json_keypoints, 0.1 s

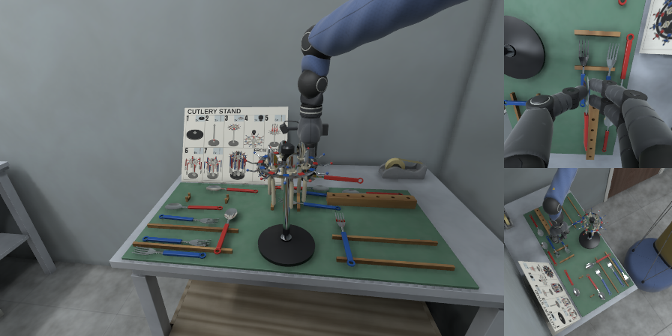R 798 -365 130, 0 0 -100, 100 -1 0, 0, tips 0 -12 175, 15 9 177, -15 11 177. Base. Camera 76 -320 504, 88 16 -44, 15 -99 -5
{"arm": {"points": [798.4, -365.0, 250.4, 787.9, -365.0, 130.5, 807.9, -365.2, 130.4], "thumb": [0.0, -12.1, 175.5], "index": [15.2, 9.3, 177.0], "middle": [-15.2, 10.7, 176.8]}, "base": [0.0, 0.0, 0.000]}

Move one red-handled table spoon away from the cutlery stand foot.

{"arm": {"points": [786.9, -425.1, 237.5, 776.2, -425.9, 117.6, 796.2, -426.4, 117.5], "thumb": [0.0, -5.5, 172.7], "index": [15.2, 4.9, 175.3], "middle": [-15.2, 5.3, 174.7]}}
